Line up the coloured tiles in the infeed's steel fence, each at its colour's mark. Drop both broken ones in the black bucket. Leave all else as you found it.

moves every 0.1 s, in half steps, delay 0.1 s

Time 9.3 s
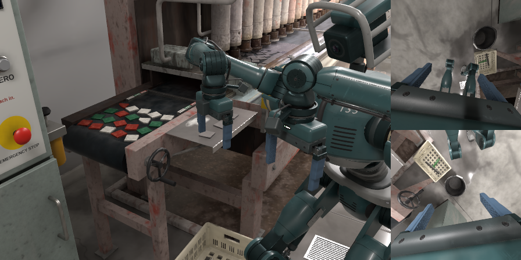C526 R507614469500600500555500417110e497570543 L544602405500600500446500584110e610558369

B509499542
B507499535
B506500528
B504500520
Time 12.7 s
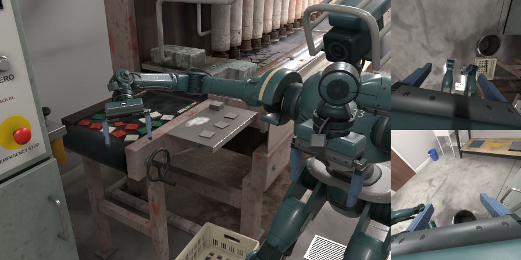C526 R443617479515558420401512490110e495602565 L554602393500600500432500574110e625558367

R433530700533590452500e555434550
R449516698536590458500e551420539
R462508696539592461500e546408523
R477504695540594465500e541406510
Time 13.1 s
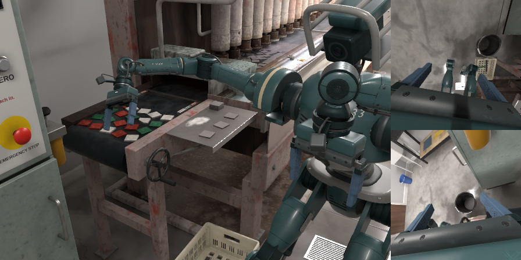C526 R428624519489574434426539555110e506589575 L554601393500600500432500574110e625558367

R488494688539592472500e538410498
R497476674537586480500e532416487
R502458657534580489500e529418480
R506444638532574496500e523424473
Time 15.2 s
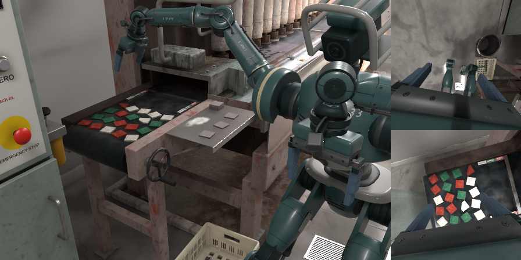C526 R426596596465591524556500583110e518549564 L553602394500600500432501574110e624558368

hold
hold
hold
hold
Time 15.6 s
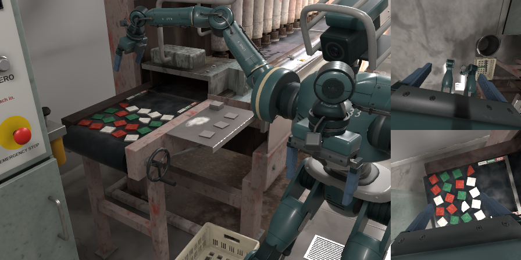C526 R425596596465591524556500583110e518549564 L553602394500600500432501574110e623558369

hold
R500504500 L500504500
R500516500e500516500 L500516500e500516500
R500534500e500534500 L500534500e500534500
R500548500e500546500 L500548500e500546500
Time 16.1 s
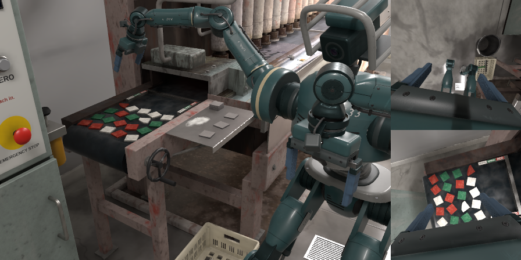C526 R426597596465591524556500583110e518550565 L553603394500600500432500574110e623559368

R500556500e500546502 L500556500e500550498
R500550500e500546502 L500550500e500548498
R500544500e500544500 L500544500e500544500
R500544500e500544500 L500544500e500544500
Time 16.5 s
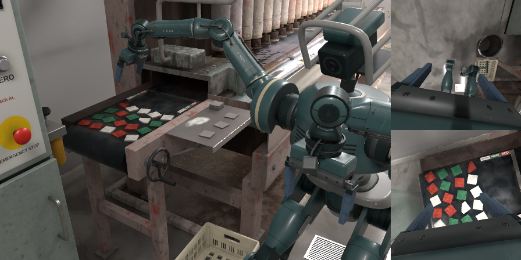C526 R426608596465591524556500583110e518559565 L553614394500600500432501574110e623569368

R500544500e500544500 L500546500e500544500
R500542500e500544500 L500542500e500544500
R500534500e500542498 L500534500e498540502
R500522500e499534496 L500522500e499530504
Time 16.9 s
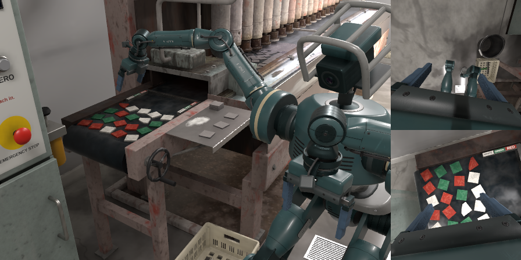C526 R425617596465591524556500583110e518569565 L553623394500600500432501574110e623578368

hold
L500500500
hold
R500502500
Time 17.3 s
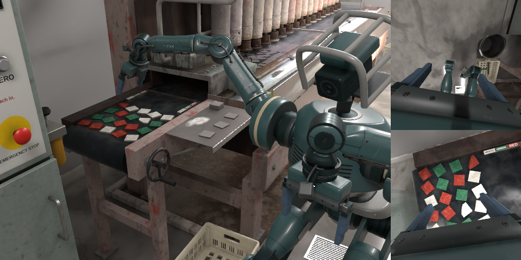C526 R426619596465591524556500583110e518573564 L553625394500600500432500574110e623582369

hold
R489508498501498504460
R464520495504492511460
R442534494508486517460
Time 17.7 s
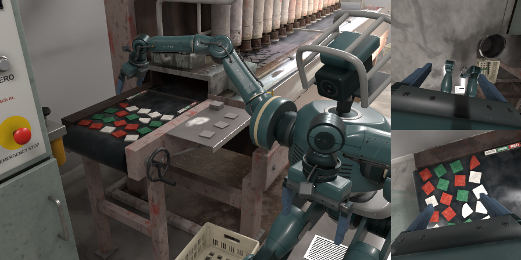C526 R424620595463590524555501583104e518573564 L553626394500600500432500574110e623582369

R427544491510484520460
R420548490510486520466
R416548489508486521500
R416546489509484523500
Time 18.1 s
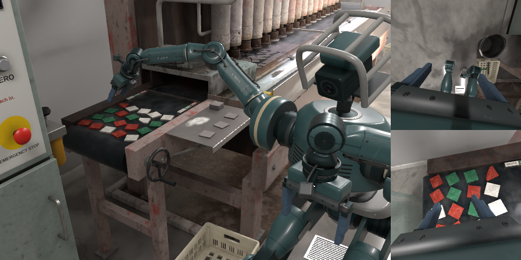C526 R409629593449582525546502589068e512578565 L553626394500600500432500574110e623582369

R416546489509484523500
R416546489509484523500
R416548489508484521500
R422546489510484520500
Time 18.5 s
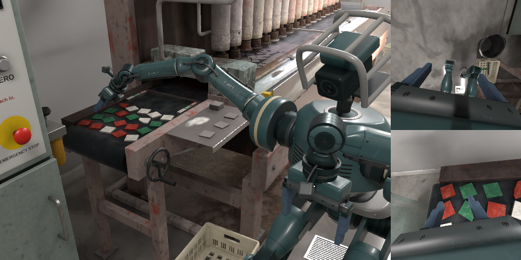C526 R392639591434572523536503593056e502590564 L553626394500600500432500574110e623582369

R432538489511486522500
R450528494508488521500
R469516496505490515500
R484508499504492511500
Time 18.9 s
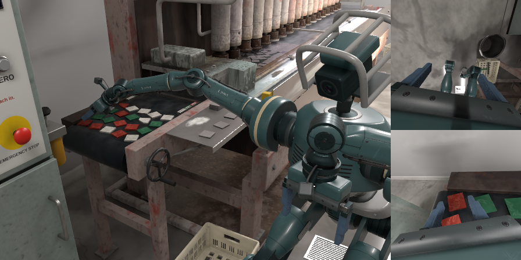C526 R379646590423561521527501596056e495602562 L553626394500600500432500574110e623582369

R491502498
hold
hold
hold
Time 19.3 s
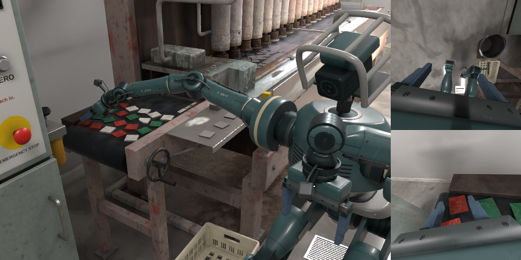C526 R378647589421557519524500597056e494605563 L553626394500600500432500574110e623582369

R490514500
R482528502
R487534505
R496524503
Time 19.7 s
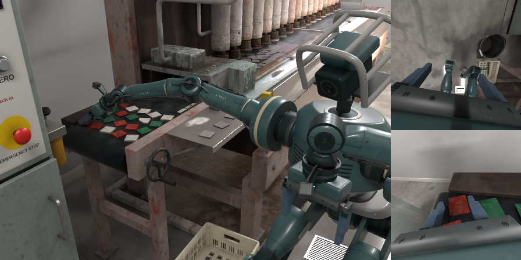C526 R376651590421558520524500597056e492608561 L553626394500600500432501574110e623582369

R500512502
R500506500
hold
R500504500500500500486
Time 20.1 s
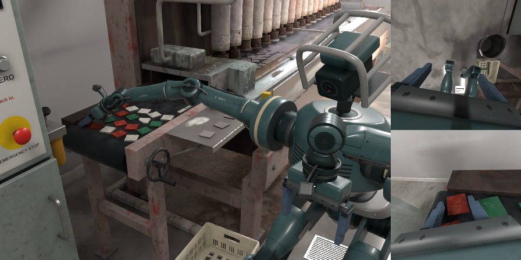C526 R376653590420557519524501597056e491610560 L553626394500600500432500574110e623582369

hold
hold
hold
hold
R500504502500502500495
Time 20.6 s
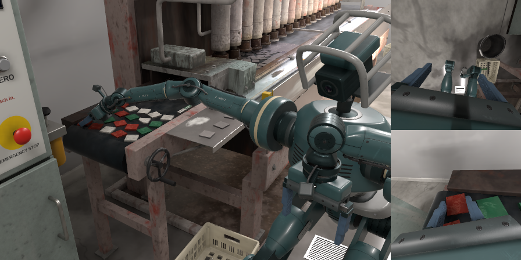C526 R376653590420557519524501597047e491610560 L553626394500600500432500574110e623582369

hold
hold
hold
R500490500
R503476504
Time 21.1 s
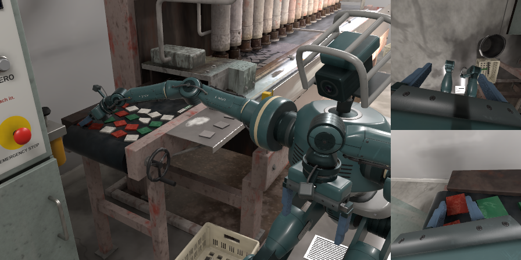C526 R375653590420557520525501597046e491610560 L553626394500600500432500574110e623582369

R516468519500502500500
R532474538500504500500e526468527
R543484552500508500500e531464532
R550488563500508500500e537464533
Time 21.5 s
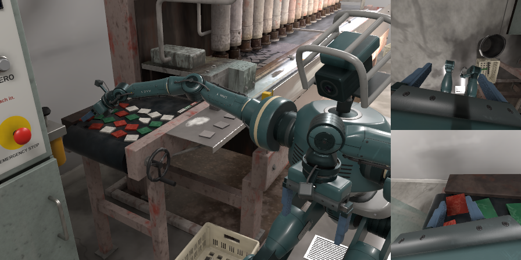C526 R379648594421557521526501597046e494606563 L553626394500600500432500574110e623582369

R555492570500508500500e542470534
R563498579500510500500e544474536
R568500584502510500500
R571500586500510500500
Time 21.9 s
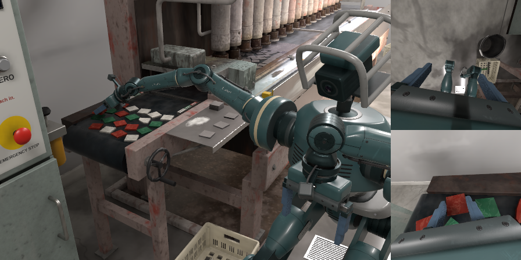C526 R390647607422557525531501595046e503600571 L553626394500600500432501574110e623582369

R571502586500510498500
R569502586500512498500
R569500586502512498500
R568502584502510500500
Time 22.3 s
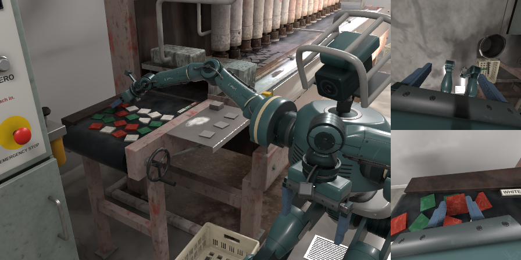C526 R404647625424557530538501593046e513597578 L553626394500600500432500574110e623582369

R568502584500510500500
R568502584500510500500
R570500584500510498500
R570502582500510498500
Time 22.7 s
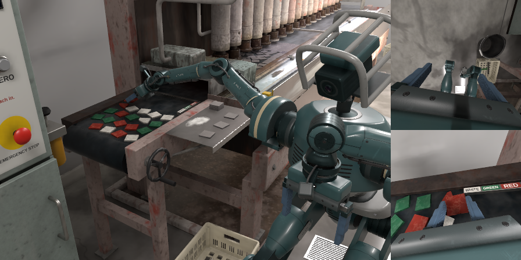C526 R418647642426557536544501590046e522599584 L553626394500600500432500574110e623582369

R568502582500510500500
R555502568500510500500
R544502554500510500500
R528500535502510500500 L500500500
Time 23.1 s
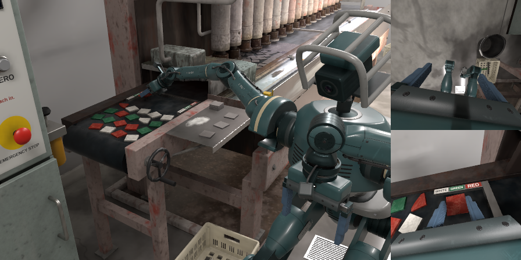C526 R432647658429557541550501586046e528604588 L553626394500600500432500574110e623582369

R517500521502510500500
R508500509
R503498504500504500500
hold
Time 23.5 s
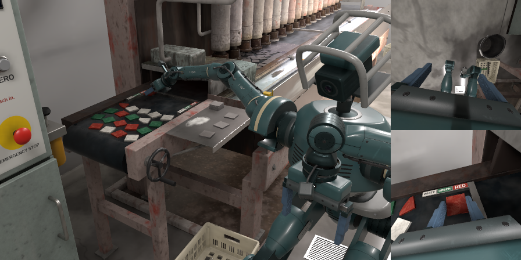C526 R436647663432557545555500583046e528604588 L553626394500600500432500574110e623582369

R500500500
hold
hold
R486510509500498500500
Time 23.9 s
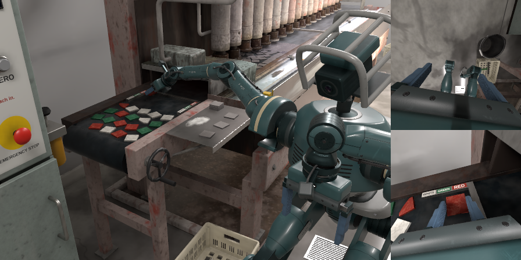C526 R436647664432557546556501583046e528603588 L553626394500600500432501574110e623582369

R473518518500498502500
R473526516
R487522509
R495512505500500500500
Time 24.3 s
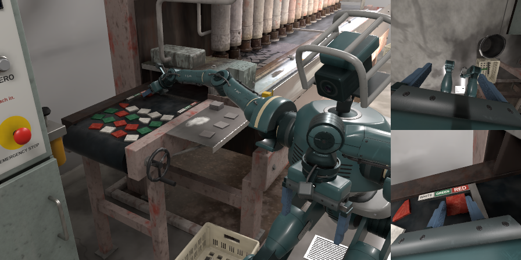C526 R432651667431556545555501583046e522612588 L553626394500600500432501574110e623582369

R495504505500500500510
R495500503500500500507
hold
hold
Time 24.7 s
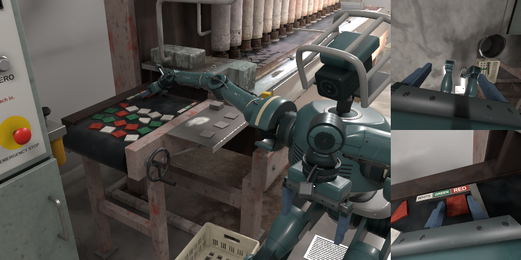C526 R431652667431556545555501583053e519615586 L553626394500600500432500574110e623582369

R500500498502500498500
R498496498513500491500
R496492499525500483500
R495490495530500479500
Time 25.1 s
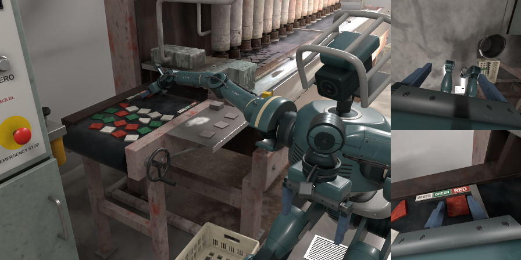C526 R431652667433557548555494583053e519614586 L553626394500600500432501574110e623582369

R497490496529500482500
R509492513518500488500
R518498529
R515502525
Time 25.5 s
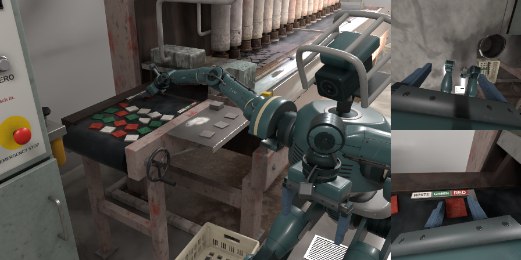C526 R432650668440555558553474580054e517607584 L553626394500600500432501574110e623582369

hold
hold
hold
R497486495
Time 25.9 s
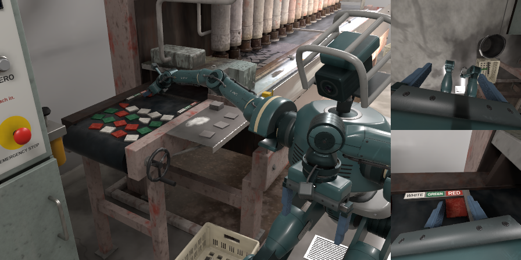C526 R433650671440555558553474581054e518610585 L553626394500600500432500574110e623582369

R491474484500498500503
R480474461498494500500
R468486435494490499500
R460496414492488500500
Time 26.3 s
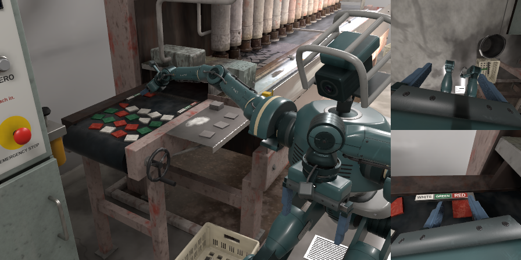C526 R430646665438556555551475582057e518606584 L553626394500600500432501574110e623582369

R456498405492488500500
R453500399492488500500
R451500400492488500500
R453502399490488500500
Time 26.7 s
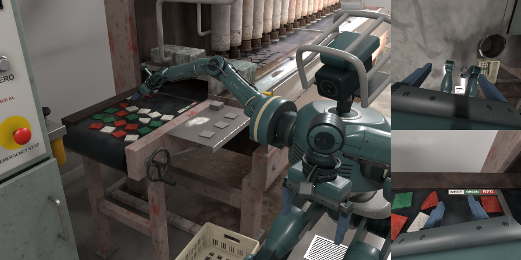C526 R421646645434559547544480587057e518594580 L553626394500600500432501574110e623582369

R453502401490486500500
R453502401492486500500
R453502401492488500500
R453502399491488498500
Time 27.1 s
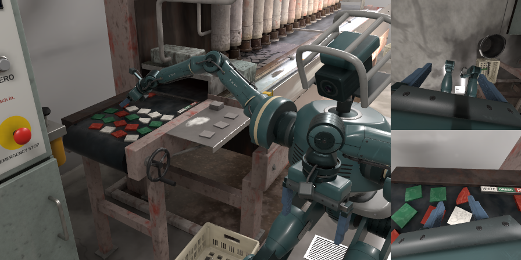C526 R411646625431562537536485592057e514588574 L553626394500600500432501574110e623582369

R453502401492486500500
R453502401492486500500e480500484
R453502401492488500500
R453504399491488498500
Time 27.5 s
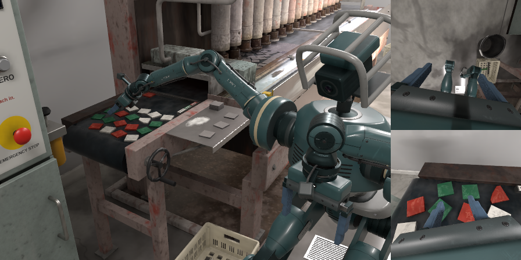C526 R401647604429565527527490596057e509586569 L553626394500600500432501574110e623582369

R454504403492486500500
R461502418490486500500
R471502437490488500500
R481500459492488500500
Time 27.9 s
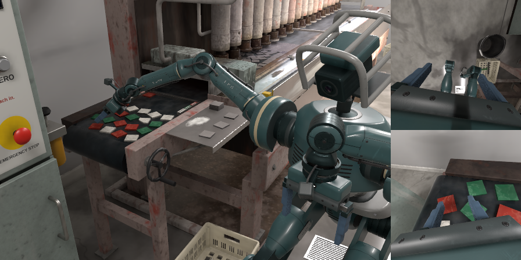C526 R392647586427566516519496598057e504588565 L553626394500600500432501574110e623582369

R489500476494488499500
R494500489
hold
R500500500498500500500
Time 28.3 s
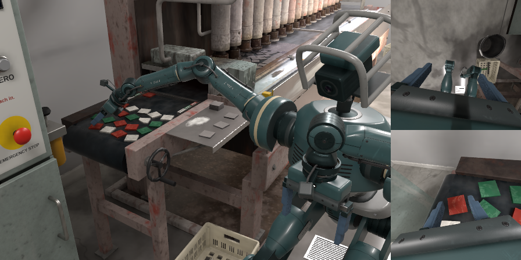C526 R390648581427567509513500599057e503592567 L553626394500600500432501574110e623582369

hold
hold
hold
R492514500500498500500
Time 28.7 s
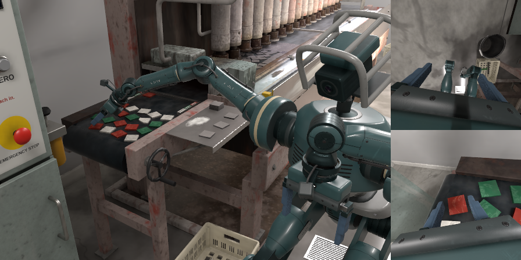C526 R390647581427567509513501599057e503592567 L553626394500600500432500574110e623582369

R484526501
R486532503
R494522501
R500512500
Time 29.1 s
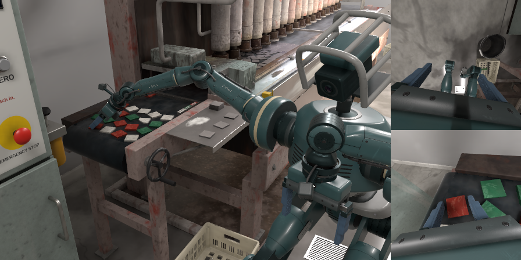C526 R388652581427567508512501599057e501596567 L553626394500600500432501574110e623582369

hold
hold
R502502500500500500486
hold
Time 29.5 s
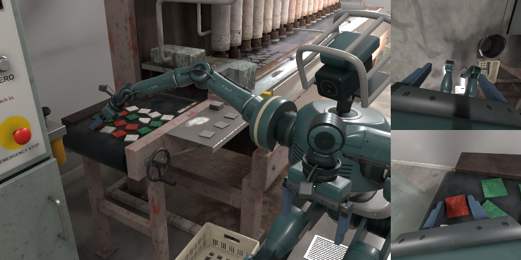C526 R388653581426567508512501599055e501597567 L553626394500600500432500574110e623582369

R500502500
hold
hold
R500502500500500498495
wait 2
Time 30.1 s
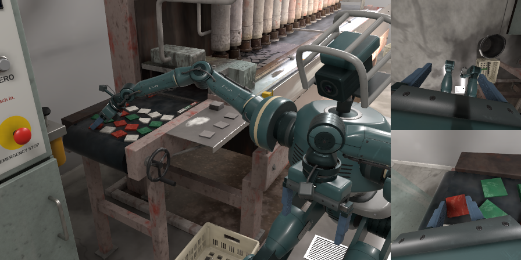C526 R388653581427567508512501599046e501597567 L553626394500600500432500574110e623582369

R500490500
R503476504
R518466527500504502500
R538470554500510502500
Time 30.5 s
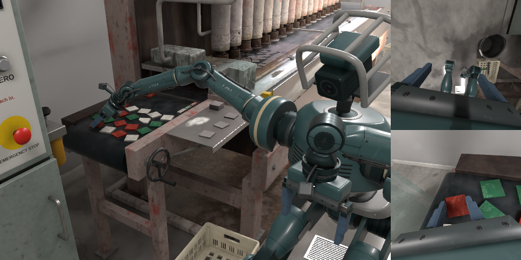C526 R389650582427568508512501599046e501596567 L553626394500600500432501574110e623582369

R554482575500514500500
R560488584500514500500
R563494587500514500500
R563498587500514498500
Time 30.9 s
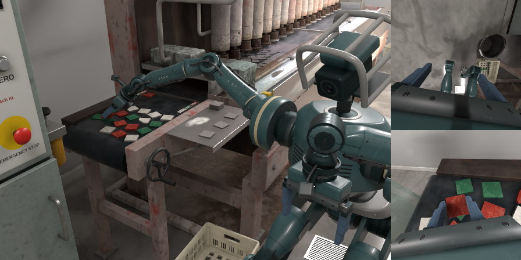C526 R400646597427567515521501598046e509590572 L553626394500600500432500574110e623582369

R563500587500514498500
R563500587500512500500
R563502587500512500500
R563502587502514500500
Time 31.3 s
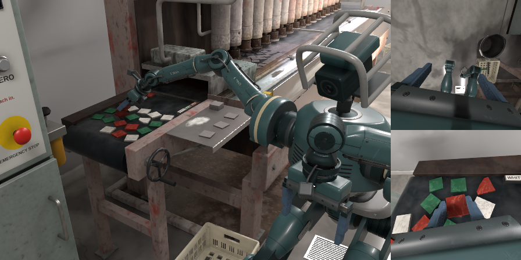C526 R413646615429567521530501596046e519589578 L553626394500600500432500574110e623582369

R562502585502514500500
R562500585500514500500
R565500587500514498500
R563500587500514498500
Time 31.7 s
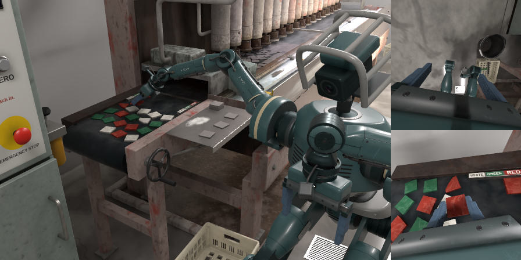C526 R426647633431567528539501592046e527590583 L553626394500600500432500574110e623582369

R562500585500512500500
R560502582500512500500
R553502571502514500500
R542500557502514500500
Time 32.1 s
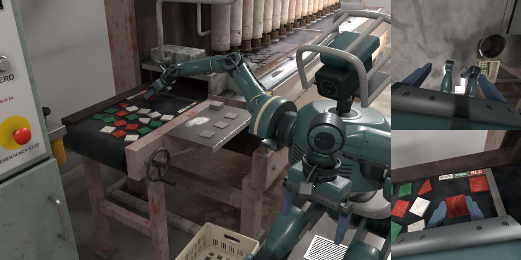C526 R439647650434567534547501588046e533594587 L553626394500600500432500574110e623582369

R528500537500514500500
R515500522500512500500
R506500511502508500500
R503500504500504500500
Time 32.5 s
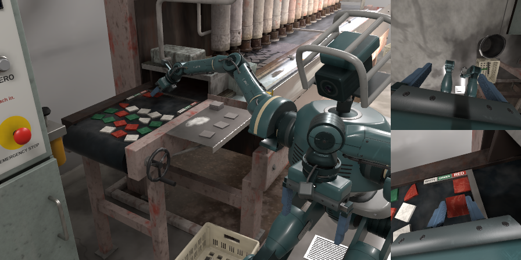C526 R444647657438567540555501584046e534595587 L553626394500600500432500574110e623582369

R500500502500502500500
R500498500
hold
hold
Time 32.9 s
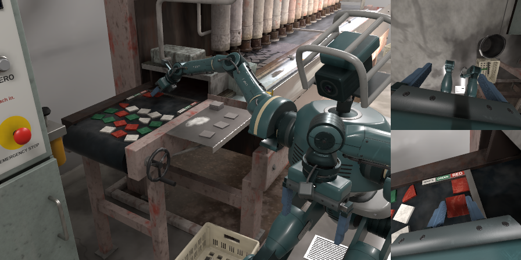C526 R444647658438567541556500583046e534594587 L553626394500600500432501574110e623582369

R491510508
R483522516502502500500
R482530514
R489524508
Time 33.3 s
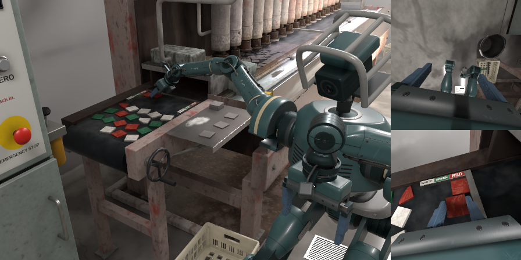C526 R442650660439567542556500583046e531597587 L553626394500600500432501574110e623582369

R491512508
R487504509500500500510
R491500506500500500507
hold
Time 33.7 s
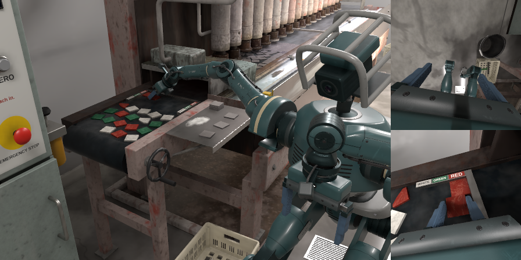C526 R440652661439567542557500582052e528602588 L553626394500600500432500574110e623582369

R500500500
R500500500502500498500
R498496498513500491500
R497490496525500483500
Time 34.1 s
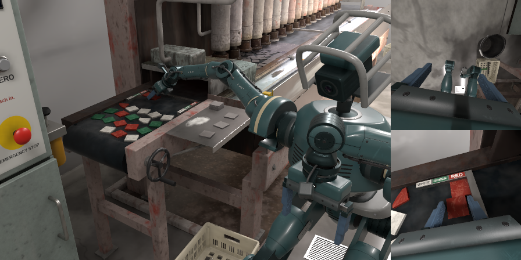C526 R440652661440567543556498583053e527602587 L553626394500600500432501574110e623582369

R497488495530500479500
R497488496529500482500
R509494513518500488500
R518498529
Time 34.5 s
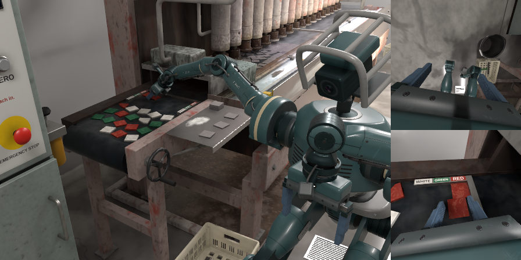C526 R439650661448565556555474580053e522594582 L553626394500600500432501574110e623582369

R517500525
hold
hold
hold
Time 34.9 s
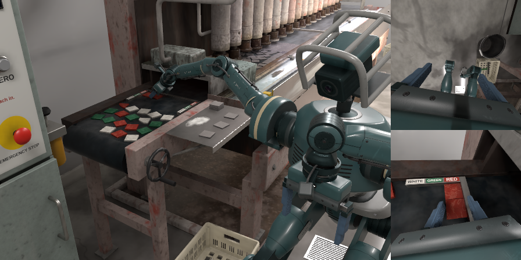C526 R442650665449565557554473580054e523595583 L553626394500600500432500574110e623582369

R497488495
R491474486500502500503
R478474462496506501500
R467486437491510504500
R456496417489512504500
